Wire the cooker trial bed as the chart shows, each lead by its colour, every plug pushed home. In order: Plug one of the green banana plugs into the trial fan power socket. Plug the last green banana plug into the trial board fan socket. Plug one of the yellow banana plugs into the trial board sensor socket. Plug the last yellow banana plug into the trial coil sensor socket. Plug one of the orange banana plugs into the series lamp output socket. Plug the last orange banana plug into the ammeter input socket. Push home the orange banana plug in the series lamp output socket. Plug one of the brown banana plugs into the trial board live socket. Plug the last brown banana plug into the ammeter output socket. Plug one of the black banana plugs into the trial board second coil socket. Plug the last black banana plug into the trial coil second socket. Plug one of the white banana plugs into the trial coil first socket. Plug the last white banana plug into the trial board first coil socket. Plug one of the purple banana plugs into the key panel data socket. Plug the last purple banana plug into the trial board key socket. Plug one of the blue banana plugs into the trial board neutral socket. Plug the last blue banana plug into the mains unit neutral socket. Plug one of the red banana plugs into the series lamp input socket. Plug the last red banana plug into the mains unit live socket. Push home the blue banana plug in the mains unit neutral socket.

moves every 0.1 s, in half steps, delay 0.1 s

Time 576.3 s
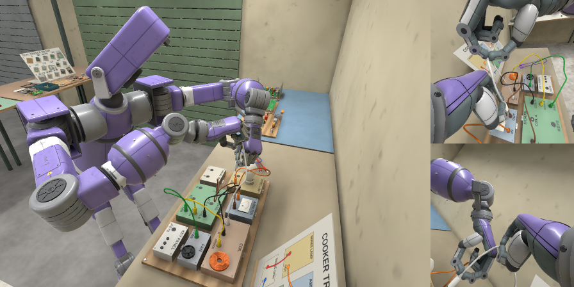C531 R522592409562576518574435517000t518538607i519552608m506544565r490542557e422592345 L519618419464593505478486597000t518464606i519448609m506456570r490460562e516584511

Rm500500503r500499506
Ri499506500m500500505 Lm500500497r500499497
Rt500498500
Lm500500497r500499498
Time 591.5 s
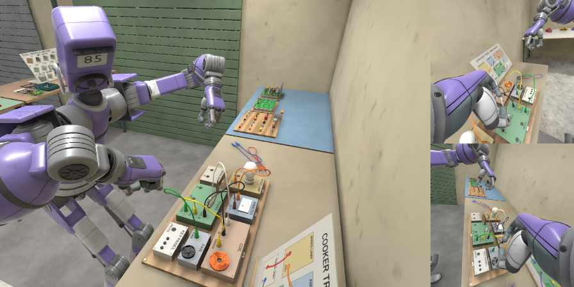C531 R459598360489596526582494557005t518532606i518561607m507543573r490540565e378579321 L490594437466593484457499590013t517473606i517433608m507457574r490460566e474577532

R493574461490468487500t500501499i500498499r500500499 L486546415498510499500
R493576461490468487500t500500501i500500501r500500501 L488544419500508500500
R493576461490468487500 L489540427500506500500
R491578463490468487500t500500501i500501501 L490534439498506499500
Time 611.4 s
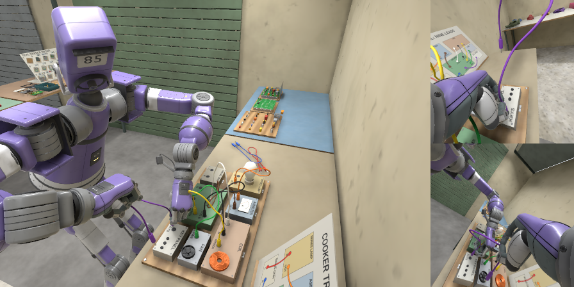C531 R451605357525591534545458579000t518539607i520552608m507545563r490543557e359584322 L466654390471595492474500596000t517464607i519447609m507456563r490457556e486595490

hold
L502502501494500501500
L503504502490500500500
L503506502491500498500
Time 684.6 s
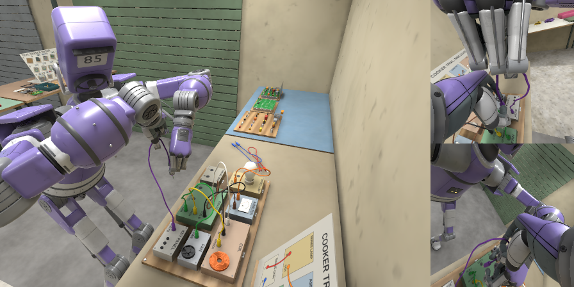C531 R459593406516598512482491598000t517540606i519550607m506545563r490543556e408571329 L466615405472596494479500598010t518471607i517436608m507457574r490460566e484574506

Li501506499
Lt500498499i501506499
Lt500498500i501505500
Lt500497500i501505500
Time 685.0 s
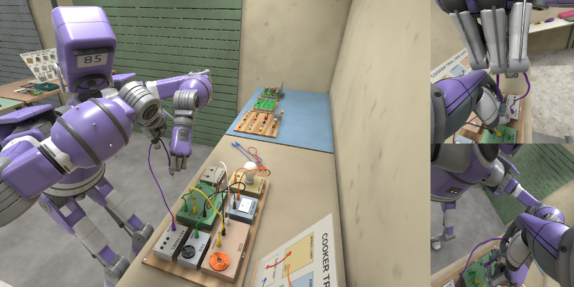C531 R459593406516598512482491598000t517540606i519550607m506545563r490543556e408571329 L466615405472596494479500598003t518467607i519443608m507457574r490460566e484574506

Lt500501500i500501500
Lt500497497i500503497m499500499r500500499
Lt501493495i501506495m500500497r500500497
Lt501490495i502508495
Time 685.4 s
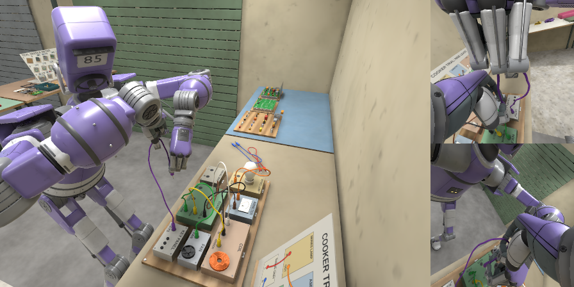C531 R459593406516598512482491598000t517540606i519550607m506545563r490543556e408571329 L466615405472596494479500598001t518467607i519445608m506457573r490459565e484574506

Lm500500497r500500497
Lt500490495i501511494m500500497r500500497
Lm500500497
Lm500500497r500499497
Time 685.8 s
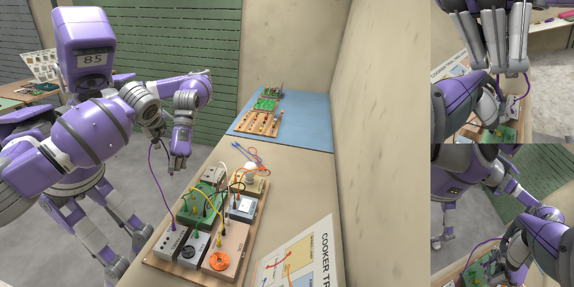C531 R459593406516598512482491598000t517540606i519550607m506545563r490543556e408571329 L466615405472596494479500598001t518466607i520444608m506457570r490459562e484574506

hold
Lm500500497r500499497
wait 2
Lm500499498r500499498
hold
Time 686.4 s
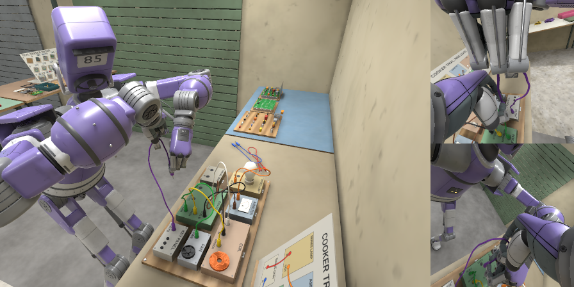C531 R459593406516598512482491598000t517540606i519550607m506545563r490543556e408571329 L466615405472596494479500598001t518466607i519445608m507456564r490458556e484574506

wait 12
Li502510494m500499499
Lt500495497i501505497
Lt500501500i500500501m500501500
Li500499500m500501501
Lt500502500i500498500
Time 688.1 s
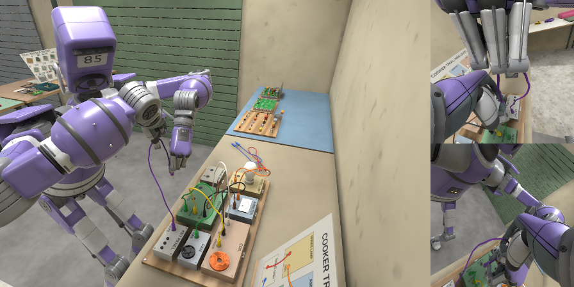C531 R459593406516598512482491598000t517540606i519550607m506545563r490543556e408571329 L466615405472596494479500598002t518466607i519444609m507455563r490457556e484574506

Lt500504500i499494499m500500502r500501502
Lt500508500i499489500m500501506r500501505
Lt500506500i499491500m500501507r500501505
Lt499502500i499494500m500500506r500501506
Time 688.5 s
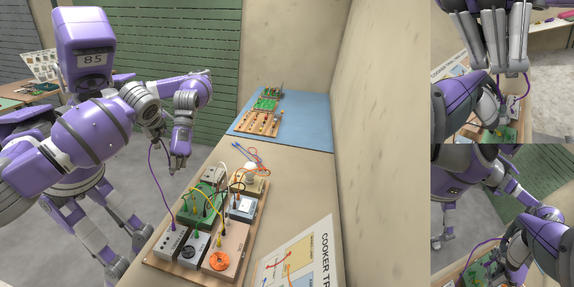C531 R459593406516598512482491598000t517540606i519550607m506545563r490543556e408571329 L466615405472596494479500598009t518471607i518439608m507456566r490458558e484574506

Lm500499505r500501505
Lr500501504
Lr500501503
hold
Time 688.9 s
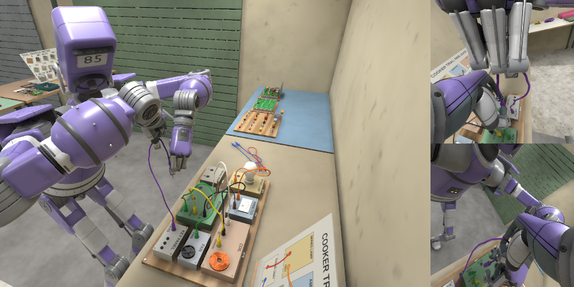C531 R459593406516598512482491598000t517540606i519550607m506545563r490543556e408571329 L466615405472596494479500598014t517473607i517433608m507456573r490460564e484574506

Lr500500501
hold
Lm500500501
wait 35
Lt501496500i501505500
L500502500t501495500
L498502499i501506500
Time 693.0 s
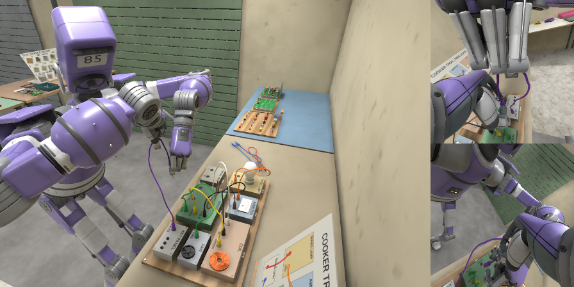C531 R459593406516598512482491598000t517540606i519550607m506545563r490543556e408571329 L466615405472596494479500598011t517471607i518435608m507456574r490460566e484574506

Li500506500
Li501506500
Lt500499500i501506500
Lt500497499i501506499
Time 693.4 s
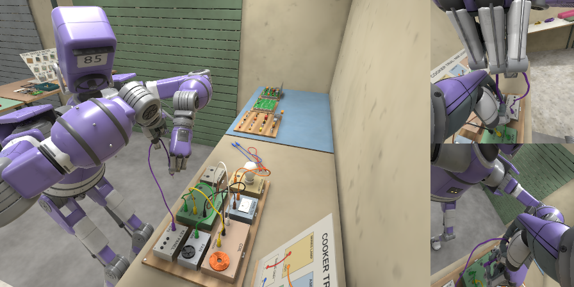C531 R459593406516598512482491598000t517540606i519550607m506545563r490543556e408571329 L466615405472596494479500598004t518468607i519442608m507456574r490460566e484574506

Lt500496499i501506499
Lt500500499i500501499
Lt500496498i500504497m500500498r500500499
Lt501492496i501508495m500500497r500500497
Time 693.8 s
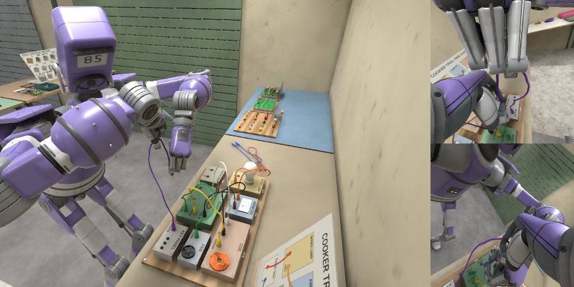C531 R459593406516598512482491598000t517540606i519550607m506545563r490543556e408571329 L466615405472596494479500598002t518468607i519445608m507456574r490460566e484574506

Lt501490495i502509494m500500497
Li502510494m500500497r500500497
Lt501489494i502511494m500500497r500500497
Lm500500497
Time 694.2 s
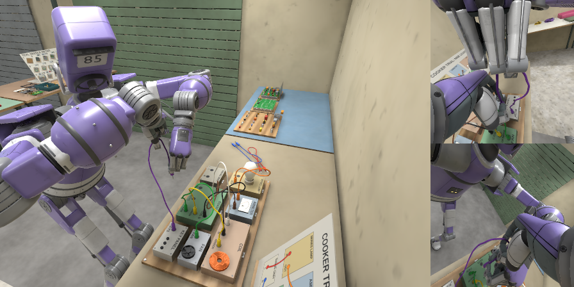C531 R459593406516598512482491598000t517540606i519550607m506545563r490543556e408571329 L466615405472596494479500598002t518467607i519445608m507456571r490460563e484574506

Lm500500497r500500497
hold
Lm500500497r500499497
hold
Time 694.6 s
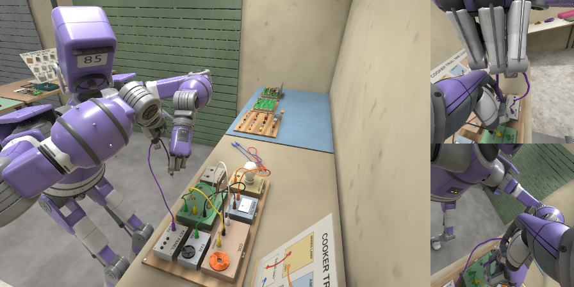C531 R459593406516598512482491598000t517540606i519550607m506545563r490543556e408571329 L466615405472596494479500598001t518467607i520445609m507456567r490460559e484574506

Li501511493m500500497r500499498
hold
Lm500499498r500499499
hold
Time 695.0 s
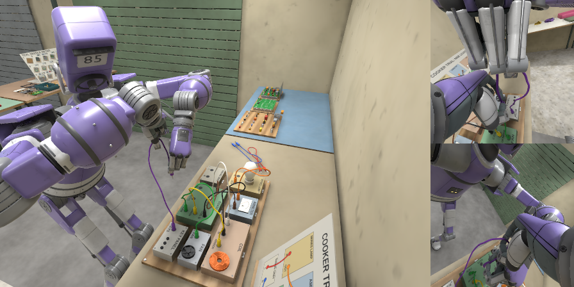C531 R459593406516598512482491598000t517540606i519550607m506545563r490543556e408571329 L466615405472596494479500598001t518467607i520445609m507456564r490459557e484574506

hold
Lr500499499
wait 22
Lt503489494
hold
hold
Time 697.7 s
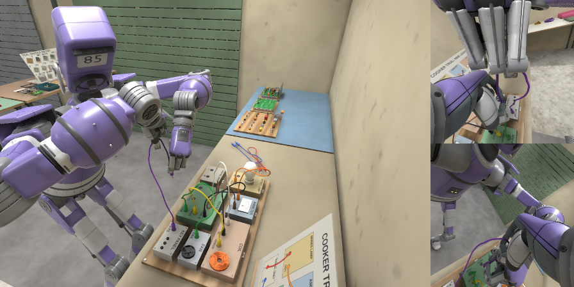C531 R459593406516598512482491598000t517540606i519550607m506545563r490543556e408571329 L466615405472596494479500598002t518467607i520445609m507455563r490457556e484574506

hold
hold
hold
hold
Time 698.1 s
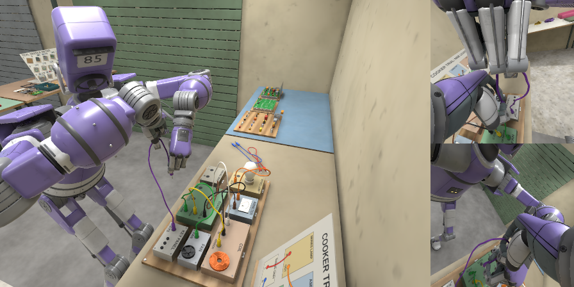C531 R459593406516598512482491598000t517540606i519550607m506545563r490543556e408571329 L466615405472596494479500598002t519467607i520445609m507455563r490457556e484574506

hold
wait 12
Lt500492496i500509495
Lt500497499i500503499
Lt500501500i501500500
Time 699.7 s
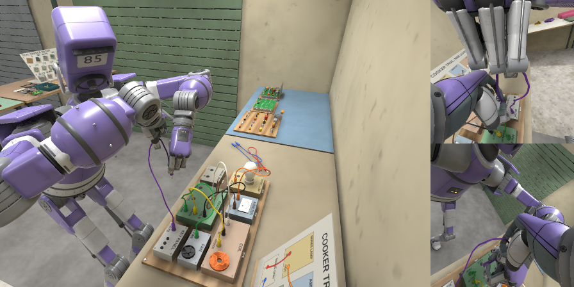C531 R459593406516598512482491598000t517540606i519550607m506545563r490543556e408571329 L466615405472596494479500598002t519467607i519445609m507455563r490457556e484574506

Lt500502500i501499500
Lt500502500i500497500
Lt500504500i499493500m500501502r500501502
Lt499504500i499491499m500501506r500501505
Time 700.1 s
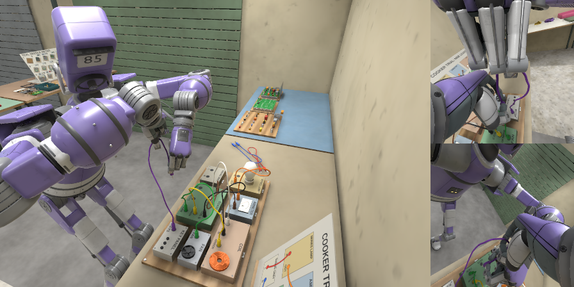C531 R459593406516598512482491598000t517540606i519550607m506545563r490543556e408571329 L466615405472596494479500598004t519468607i520444609m507455563r490457556e484574506

Lt499502499i498494499r500501505
Lt499499499m500500506r500501505
Lm500500505r500501505
Lm500500505r500501504
